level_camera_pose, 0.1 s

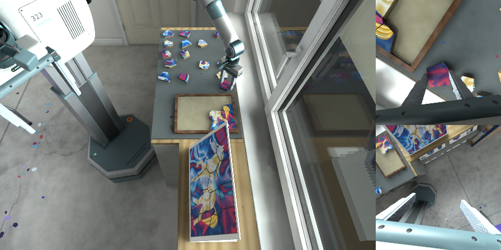R -334 443 301, 0 100 0, -58 0 -81, 128. L 224 976 830, 0 100 0, -70 0 72, 59. Base. Camera 1004, 0 87 50, 100 0 0
R416611325500600500442500419128 L556744458500600500430500572059 B500500500

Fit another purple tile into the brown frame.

L556744458500600500430500572049
